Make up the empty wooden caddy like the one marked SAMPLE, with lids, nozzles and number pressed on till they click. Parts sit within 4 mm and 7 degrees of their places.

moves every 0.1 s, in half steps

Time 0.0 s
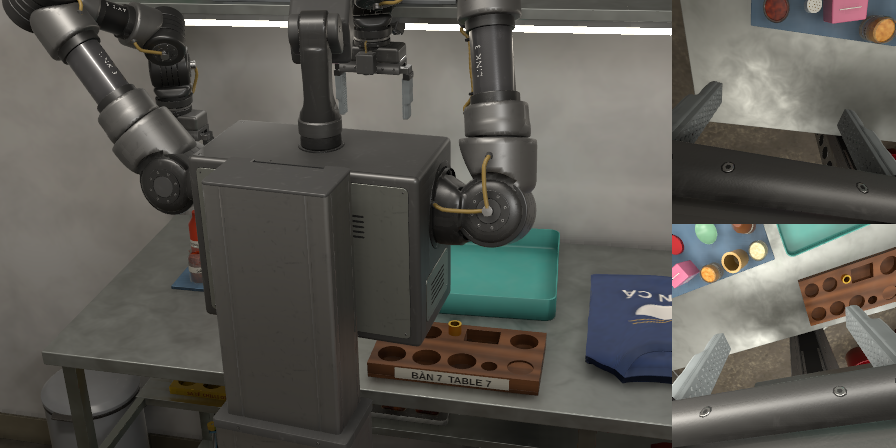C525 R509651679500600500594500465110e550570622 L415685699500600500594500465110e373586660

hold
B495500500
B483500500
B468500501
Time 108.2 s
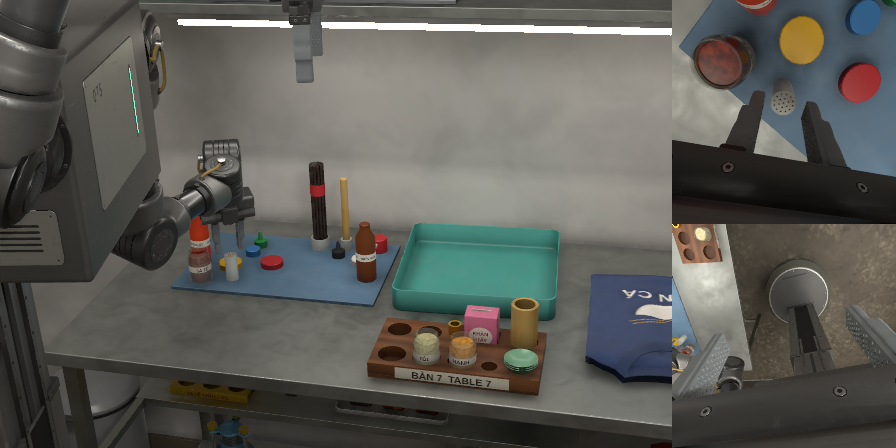C525 R487593560500600500493500400110e444513504 L431735719496599513595500532036e404690643

L500508500500500502500
L500518500
L500526500
L500530500
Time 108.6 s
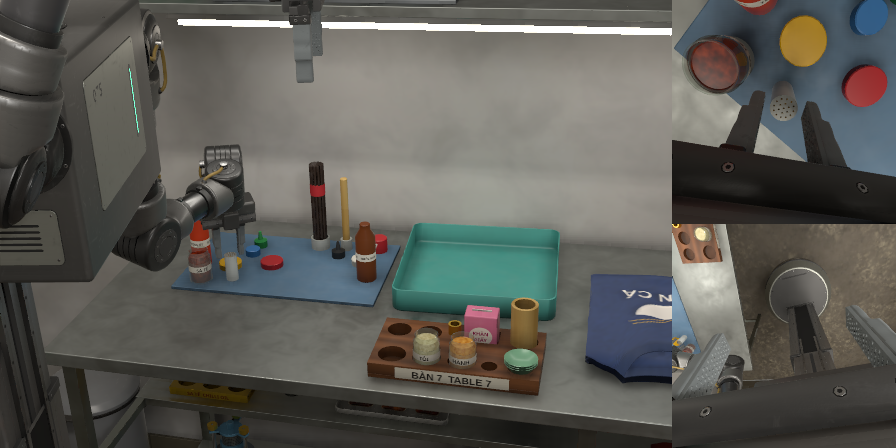C525 R487593560500600500493500400110e444513504 L431739719495599513595500531036e406690643

L500530500
L500528500
L500520500
L500512500
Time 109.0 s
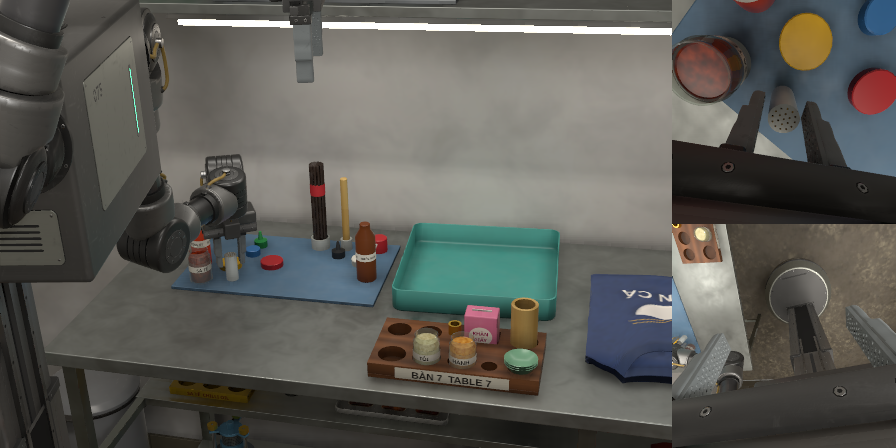C525 R487593560500600500493500400110e444513504 L431744719495599513595500531036e410690641

hold
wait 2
L500500500500500500487
hold
hold
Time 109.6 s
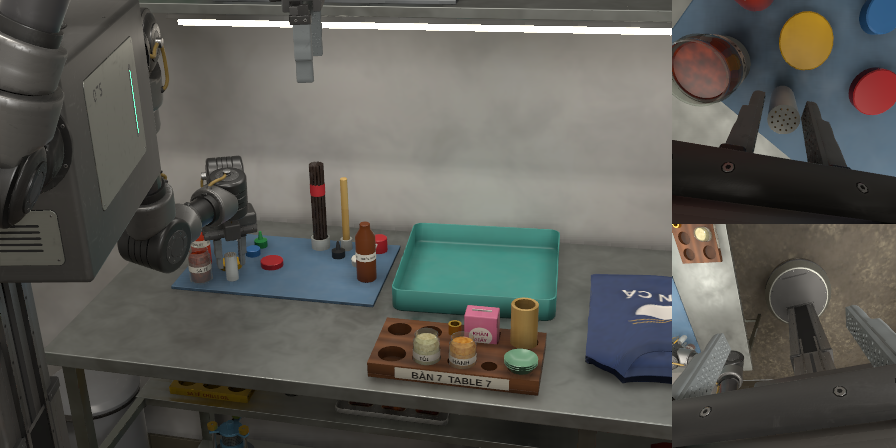C525 R487593560500600500493500400110e444513504 L431744719495599513595500531031e411691641

hold
hold
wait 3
L504484497502502500497
L509470493502506500500
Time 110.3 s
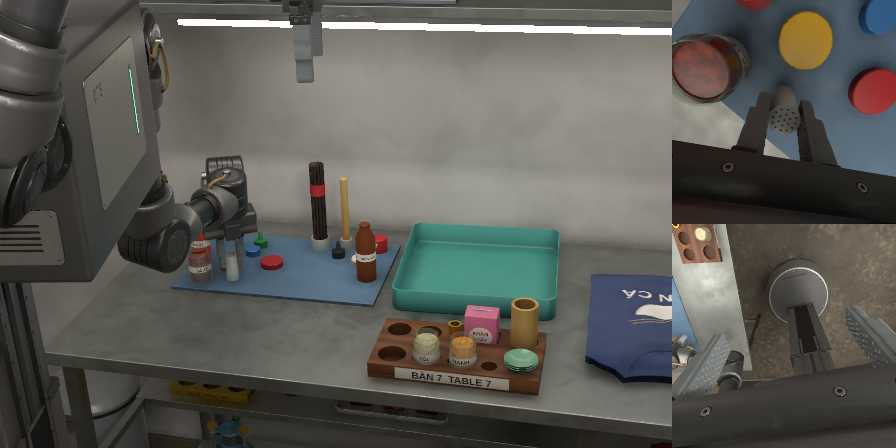C525 R487593560500600500493500400110e444513504 L431743719495599514595500531025e410691641

L526462482502514502500
L545462472502520502497
L565464459504528501500
L578468449502532500497
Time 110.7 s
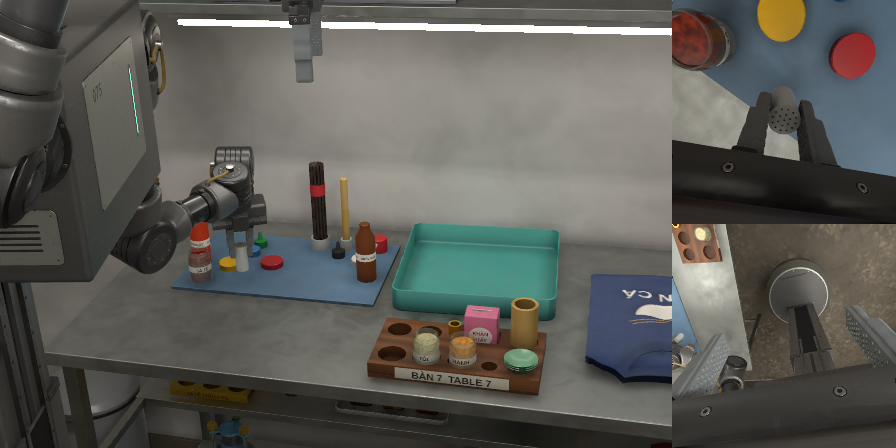C525 R487593560500600500493500400110e444513505 L439736714496599516598501519025e403690641

L587474442502536500500
L593476439502538500500
L590480437502540500500
L589482439502540498500
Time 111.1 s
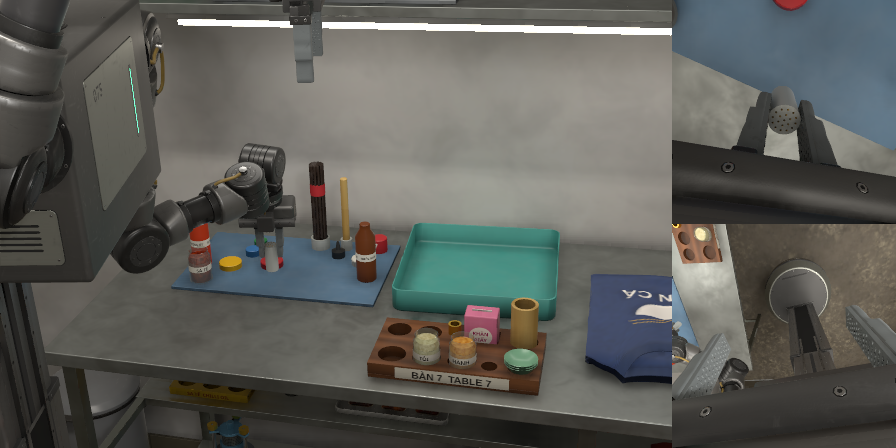C525 R487593560500600500493500400110e444513505 L456731702500598519600501493025e401689642

L587486440502540498500
L585488440502540498500
L579490441500540498500e525500505
L575492441500542500500e529502502
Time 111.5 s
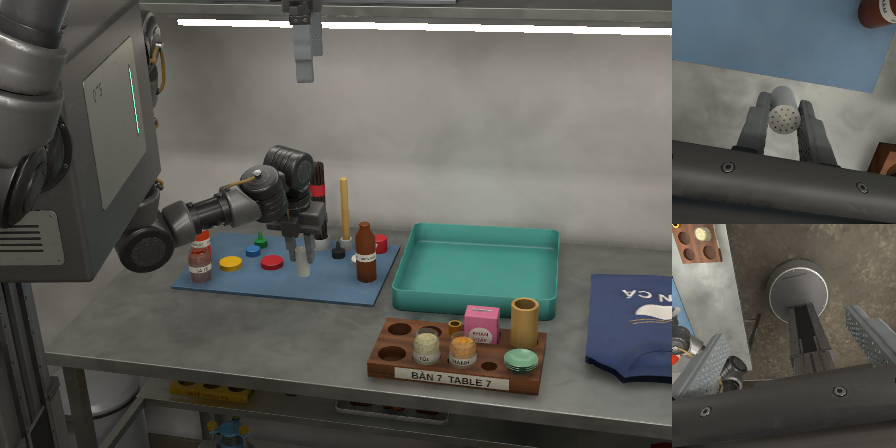C525 R487593560500600500493500400110e444512505 L473729690506598519594501467025e405690643

L575492441502542500500
L574494439502540498500
L571494442502540498500
L570496440500540498500
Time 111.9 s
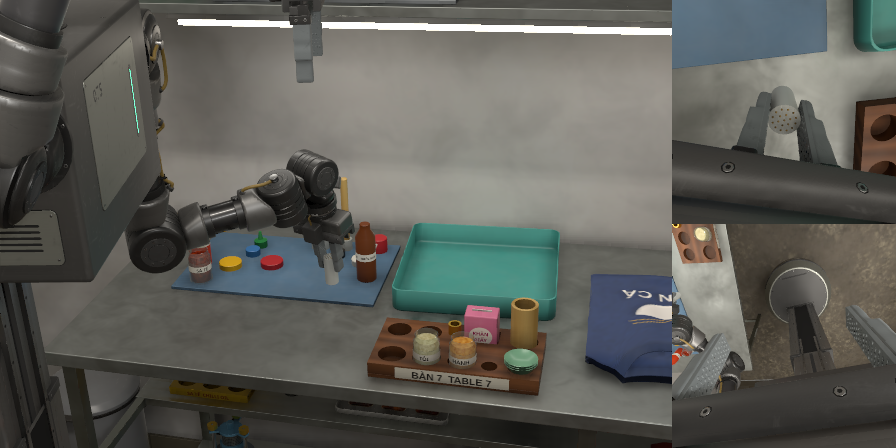C525 R487593560500600500493500400110e444513505 L487728678512598518581501442025e411690643

L567496440500540498500
L566496438500540498500
L567494440502540498500
L567494440500540498500
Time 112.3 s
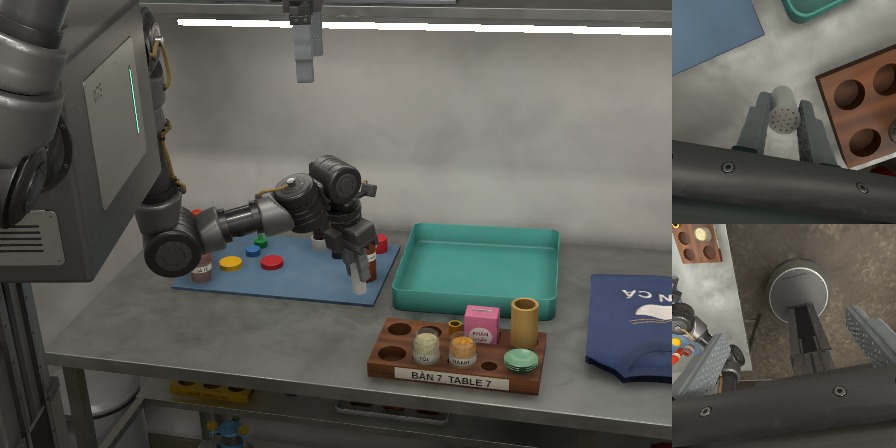C525 R487593560500600500493500400110e444513505 L501727667517597514562501422025e419691639

L568492438500542498500
L568492438500540498500
L568490438500540500500
L568488438500540500500
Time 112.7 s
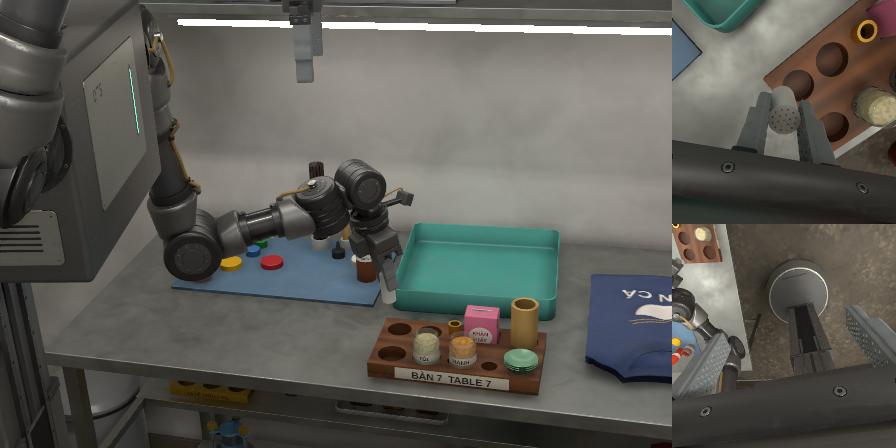C525 R487593560500600500493500400110e444513505 L514725654521597509538500408025e429690634

L570486438500540500500
L572486436500540500500
L574484433498540500500
L578482433498540500500
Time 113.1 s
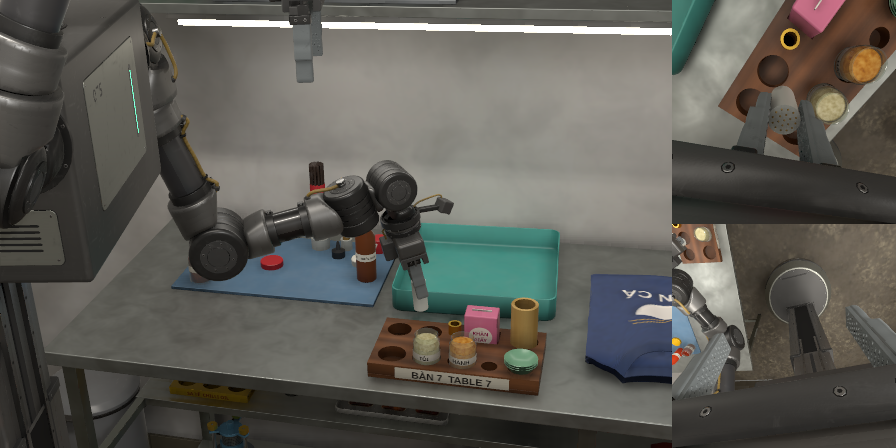C525 R487593560500600500493500400110e444513505 L528723642522598503511500401025e442687628

L580482433500540502500
L583484430501540504500
L581492430501538504500
L579502431499536506500
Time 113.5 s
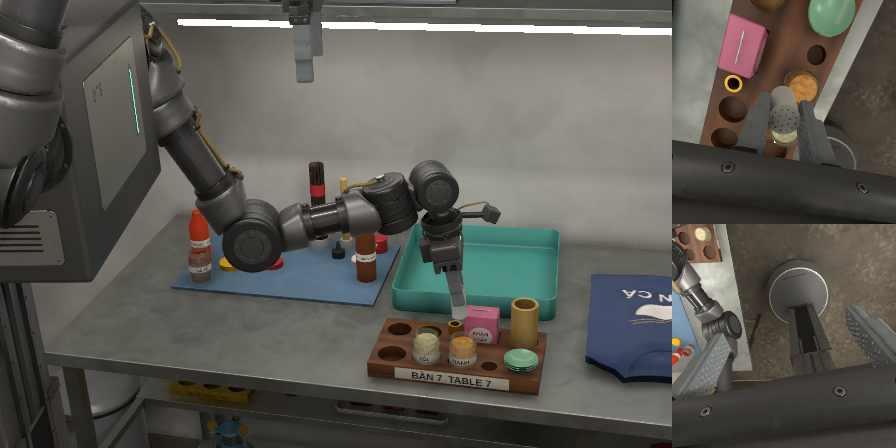C525 R487593560500600500493500400110e444513505 L544720628520598497484500401025e458681622

L563518445501530506500
L547532459501524506500
L527550476503518506500
L513560488501514506500
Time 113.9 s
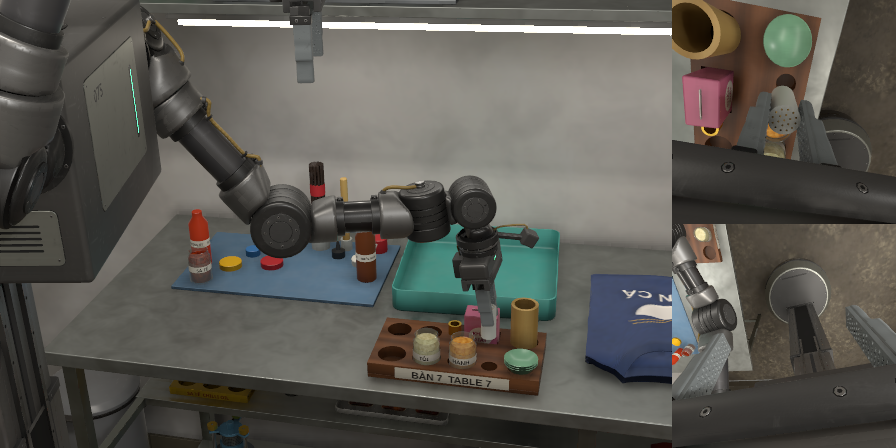C525 R487593560500600500493500400110e444513505 L555726619514599495467500406025e469673620

L502558498
L498546500500502500500
L500526502
hold
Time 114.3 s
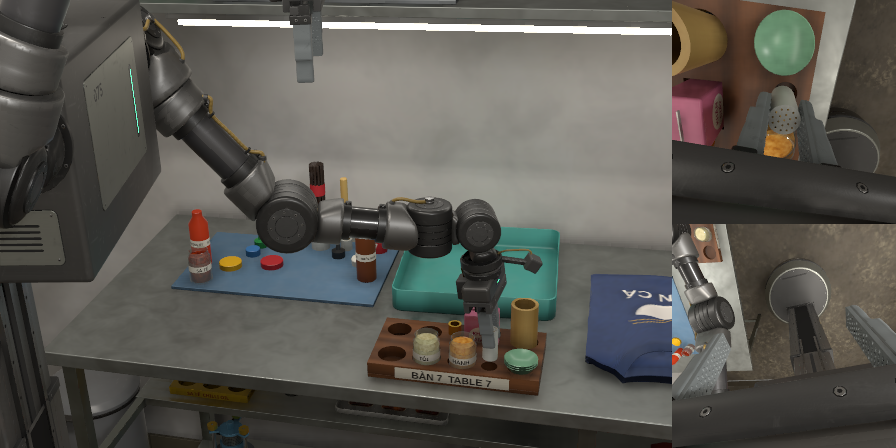C525 R487593560500600500493500400110e444513504 L555736618512599495463500407025e471672620

L500500500
hold
hold
L497508496
L495516493
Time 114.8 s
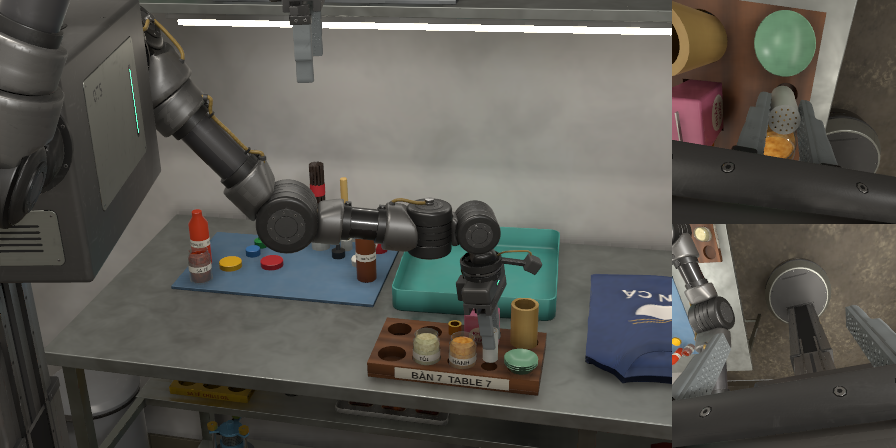C525 R487593560500600500493500400110e444513504 L555736618513599495464500407025e471672620

L495520493
L497516496
L500516500
L500518500
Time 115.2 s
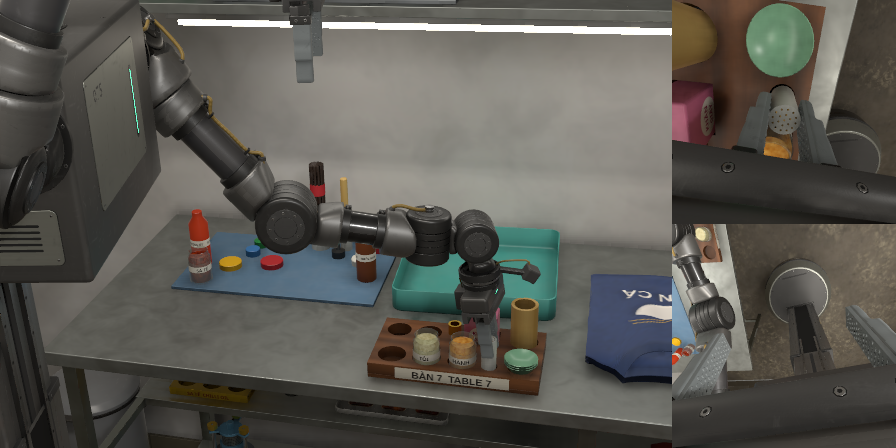C525 R487593560500600500493500400110e444513504 L554740617513599495464500407025e471672620

L500522500
L500522500
L500518500
L500510500
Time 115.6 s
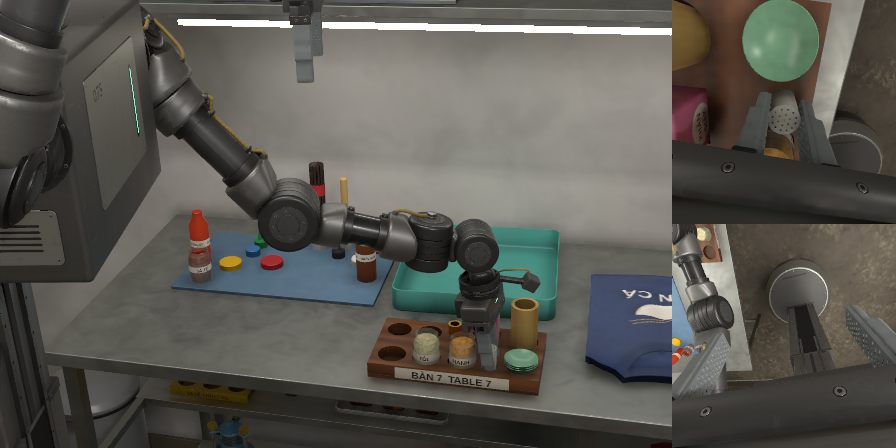C525 R487593560500600500493500400110e444513504 L555744617513599495464500407025e472671620

hold
hold
hold
L500502500500500500511
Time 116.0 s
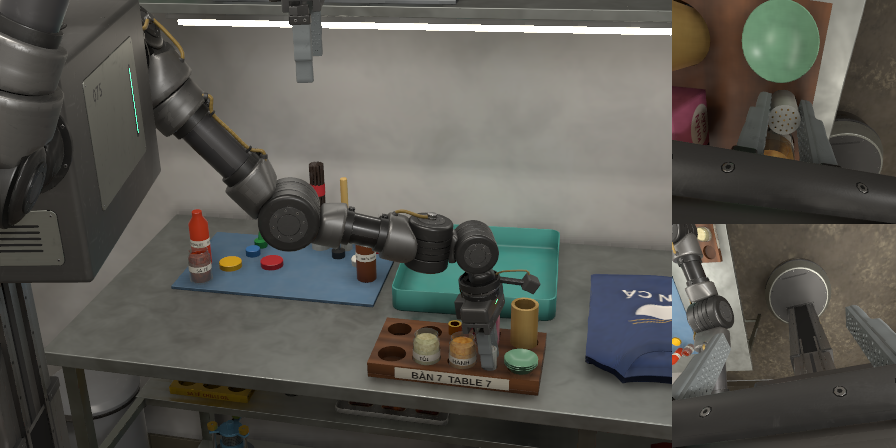C525 R487593560500600500493500400110e444513504 L555744617513599495464500407025e472671620

hold
hold
L500500500
L500496500
L500482500
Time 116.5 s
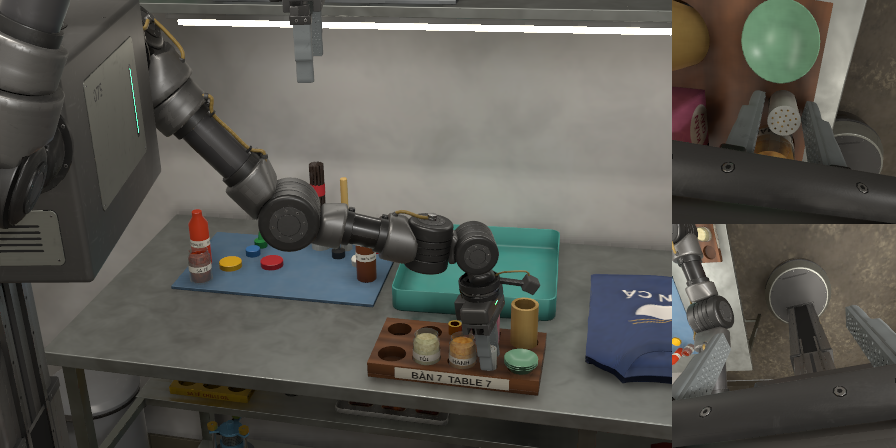C525 R487593560500600500493500400110e444513504 L554745617513599495464500407036e472671620

L500464500
L498448500500498500500
L497440505500498498522
L486444516498496498500
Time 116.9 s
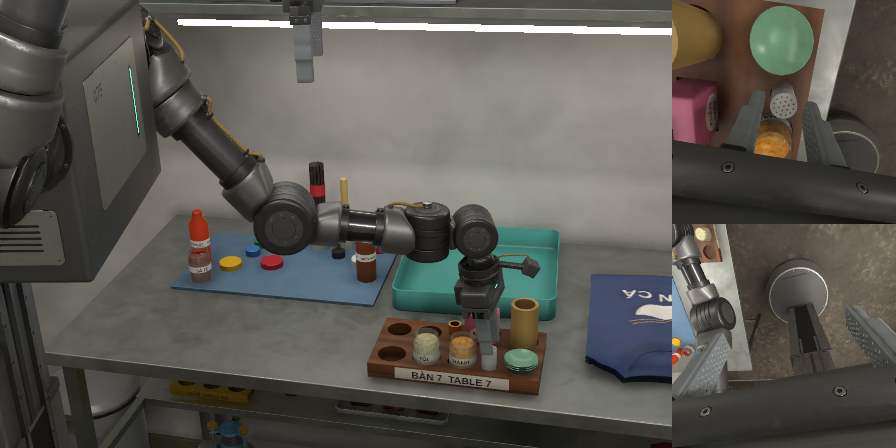C525 R487593560500600500493500400110e444513504 L554735618514599495464500407039e469673619

L472454532497492496500
L455466553497488496500
L441478571499486496500
L431488582499486496500
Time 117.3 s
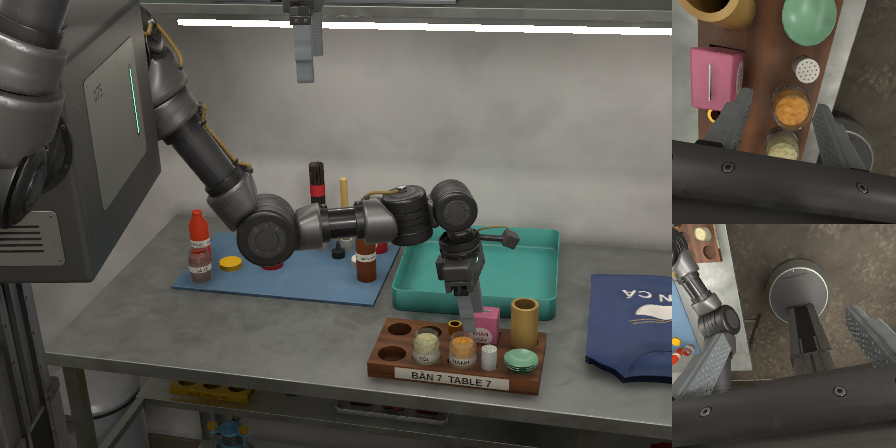C525 R487593560500600500493500400110e444513505 L546728627517598495471500404058e460679622

L425496589499484496500
L424502591500480498500
L423504589500478498500
L425506589500476498500
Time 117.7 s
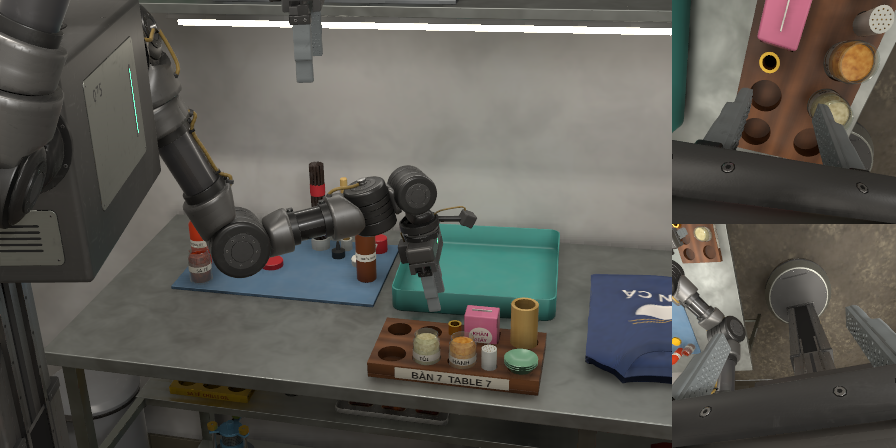C525 R487593560500600500493500400110e444513504 L532728645520598496483500401058e448686624

L423506589500474498500
L423506589502472500500
L421506588502470500500
L421506590502468500500
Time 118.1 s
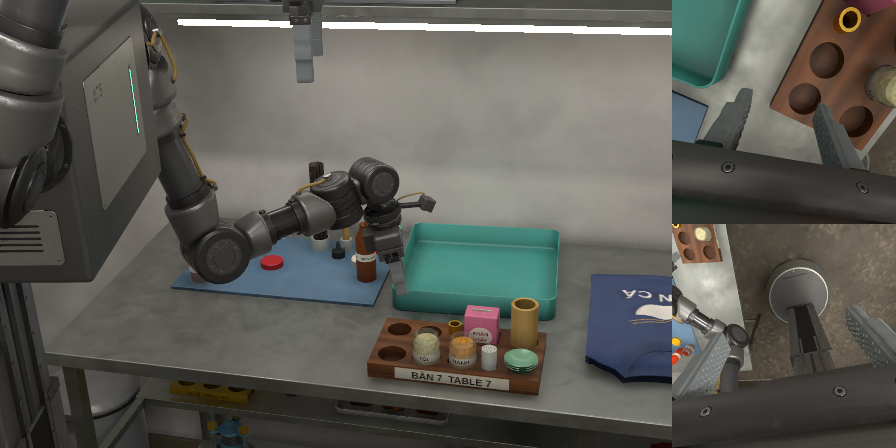C525 R487593560500600500493500400110e444513504 L516729663521598500502500400058e438689626

L421504588500468498500
L421502586500466498500
L418502582500464500500
L416502580502464500500
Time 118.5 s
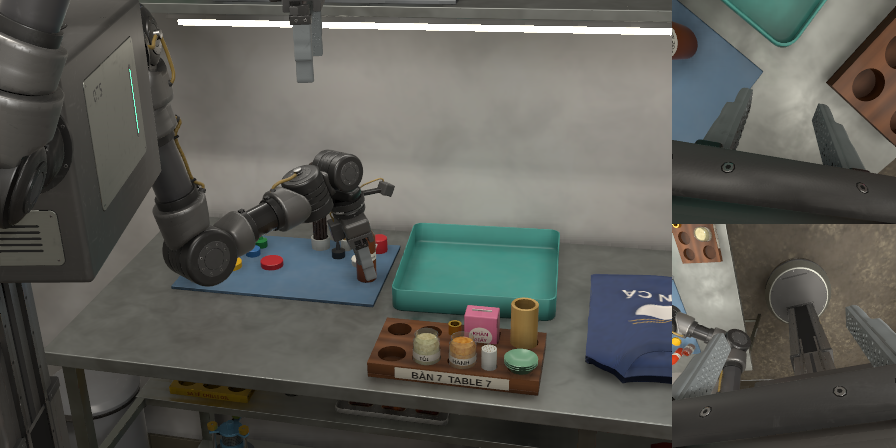C525 R487593560500600500493500400110e444513504 L501729680522597505525499403058e432690626

L412500579502464500500
L408500577502464500500
L407498571500466500500
L402496566502466500500
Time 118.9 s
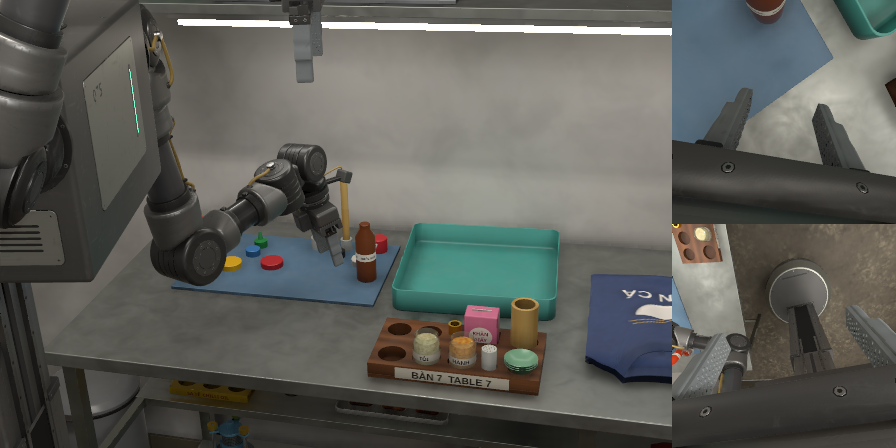C525 R487593560500600500493500400110e444513504 L483729695520597511548499412058e427691628

L399496560502468500500
L394496555502470500500
L392496551500470500500
L391494545500472500500
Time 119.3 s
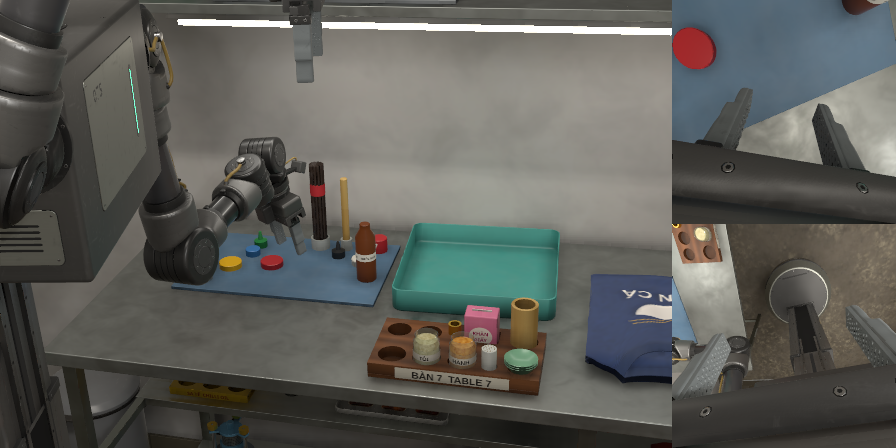C525 R487593560500600500493500400110e444513504 L462729706518597515566499424058e424691628

L391494541502476500500
L388494536502478502500
L387494532502480502500
L385492530502480500500
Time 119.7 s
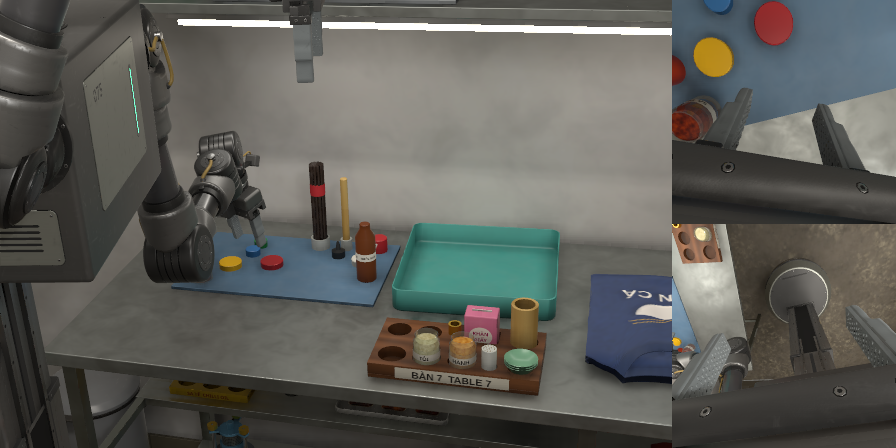C525 R487593560500600500493500400110e444513504 L440727714516597519577500436058e423692629

L390492525500482500500
L400494520500486500500
L413496516500488500500
L439502510502492500500
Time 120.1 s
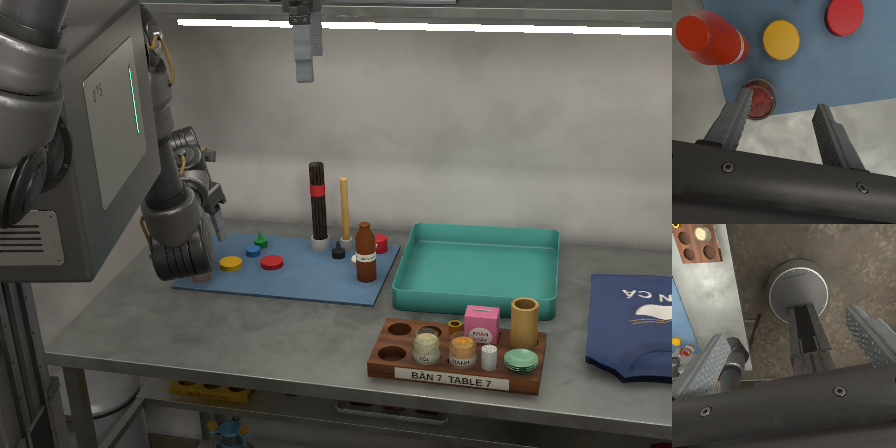C525 R487593560500600500493500400110e444513504 L420726718515597521583499444058e424691633

L458510506502494502500
L480524503
L492532501
L500524500
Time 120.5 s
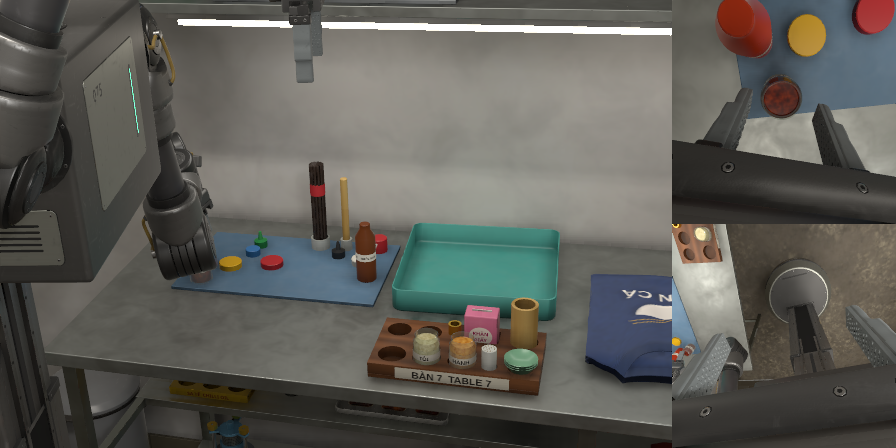C525 R487593560500600500493500400110e444513504 L414730719514597522584500446058e425691633

L502510498
hold
hold
L500500500
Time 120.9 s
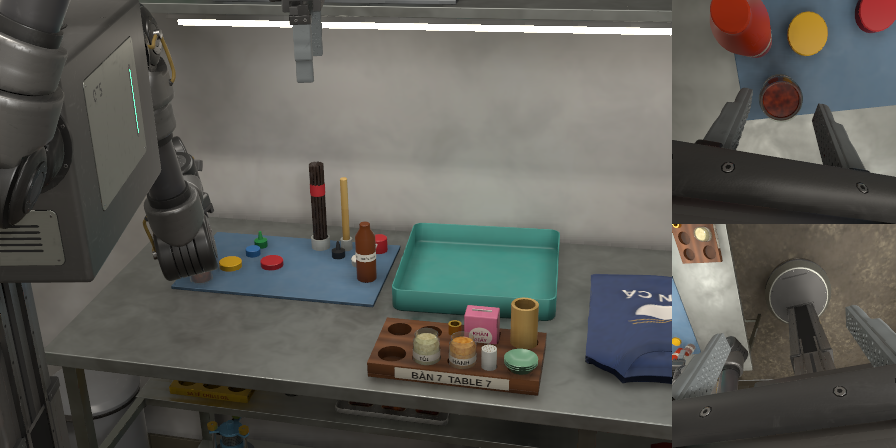C525 R487593560500600500493500400110e444513504 L415731719514597522584500446058e425691633

L500504502
L501512504
L501520504
L501526504
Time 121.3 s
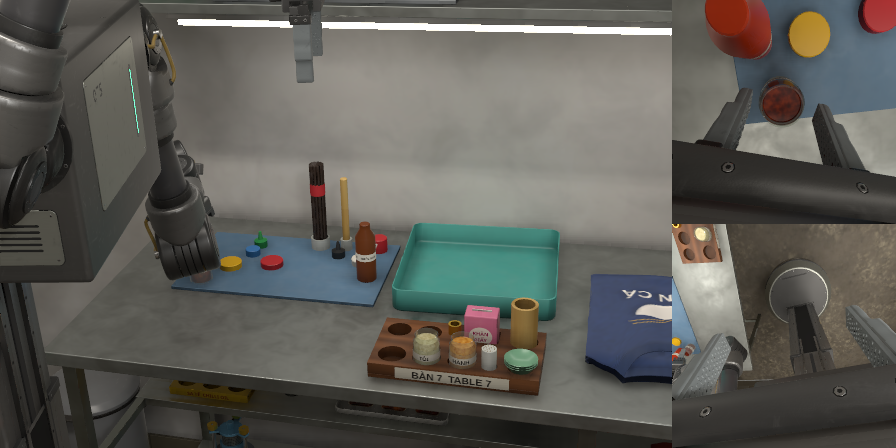C525 R487593560500600500493500400110e444513504 L415734720514597522584500446058e426691633

L500532502
L500538500
L500538498
L500532498
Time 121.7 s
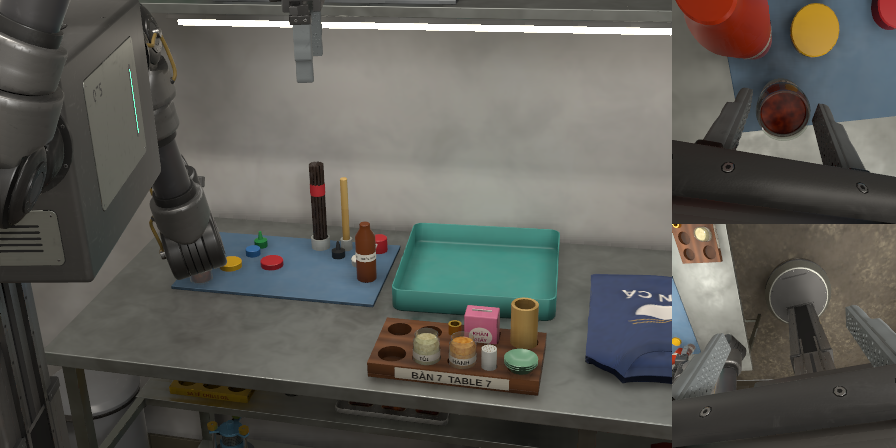C525 R487593560500600500493500400110e444513504 L415742720514597522584500446058e429690633

L500522500
L498514500
L498506500
hold
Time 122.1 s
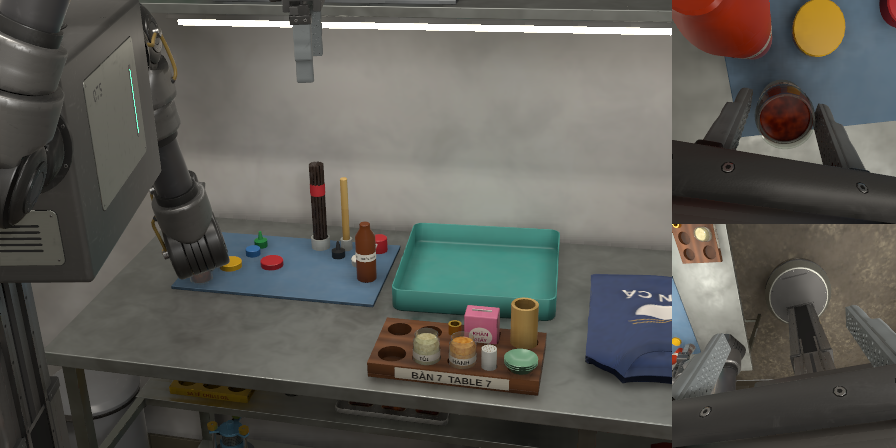C525 R487593560500600500493500400110e444513504 L415744720514597522584500446058e430690633

L500500500
L500500500500500498487
hold
hold
hold
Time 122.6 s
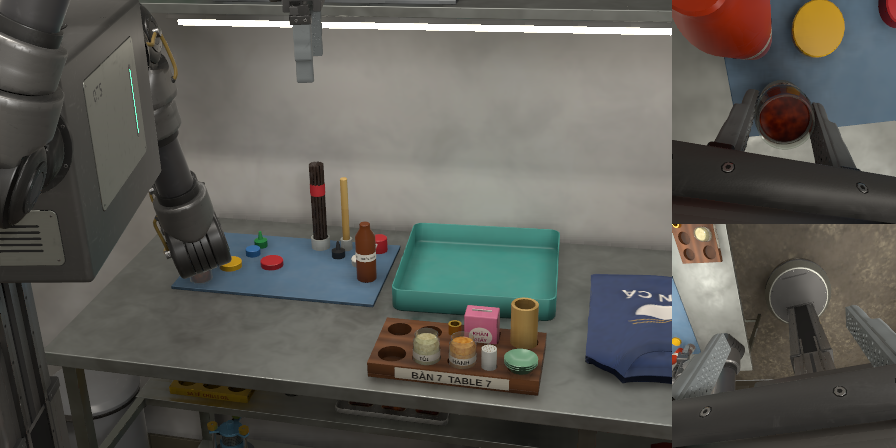C525 R487593560500600500493500400110e444513504 L415744720515596522584499446047e430690634

hold
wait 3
L504488497498500502497
L510474497496502503500
L527464494496504503500
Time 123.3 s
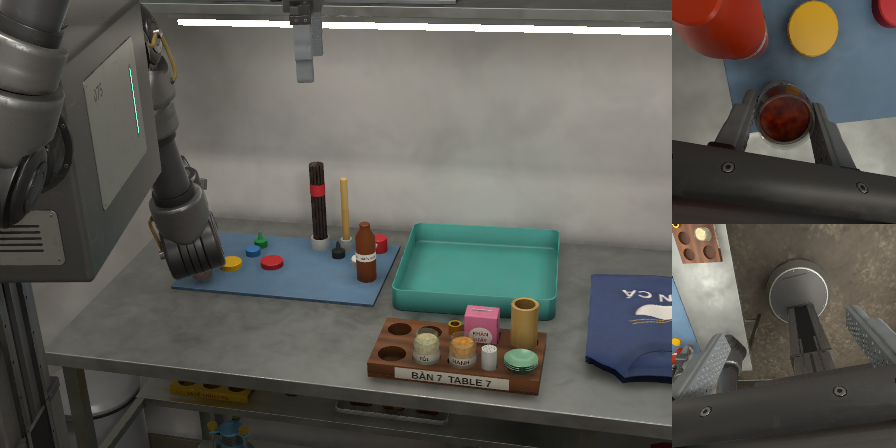C525 R487593560500600500493500400110e444513505 L416741719513597520584500446047e428690633

L547464489496506503497
L570466482496508503500
L586468478498510500497
L597470474498512500500
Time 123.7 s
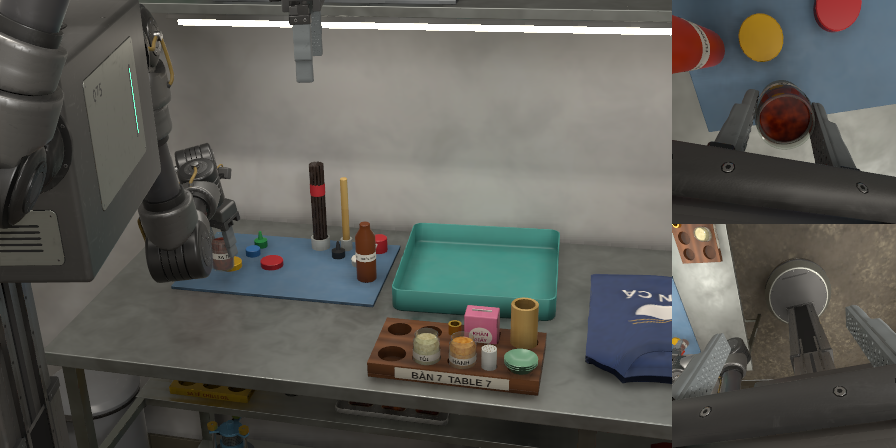C525 R487593560500600500493500400110e444513505 L430735716513598518581500441047e423691630

L605472471498514500500
L608474465498514500500
L608476461500516498500e486500500
L605480457500516498500e488500502
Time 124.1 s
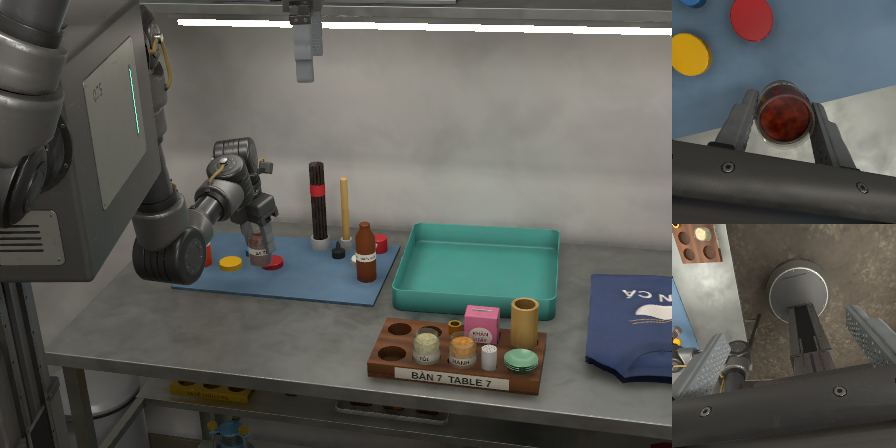C525 R487593560500600500493500400110e444513505 L451730709514598516574500433047e419692629

L604482451500516498500e494500503
L603486443502518498500e500500498
L600488438502518498500e502500498
L596492432502518498500
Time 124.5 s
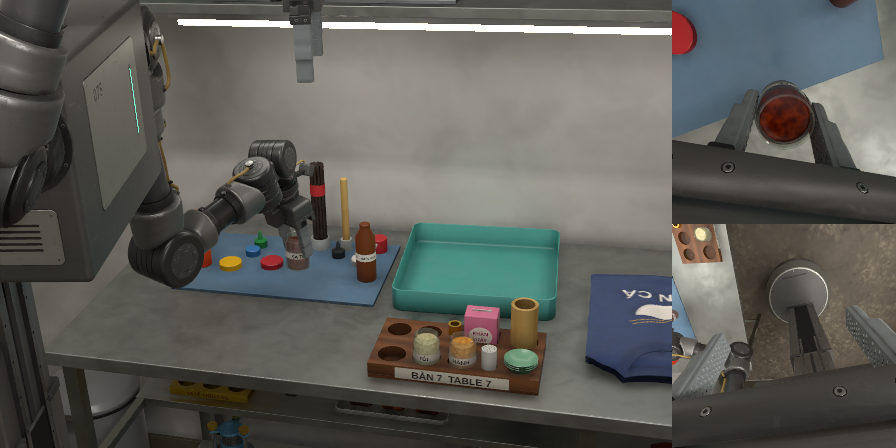C525 R487593560500600500493500400110e444512504 L471728697516598514566500425047e417692629

L591494427502518498500
L586496420502518498500
L579498414501518496500
L573502411501518496500
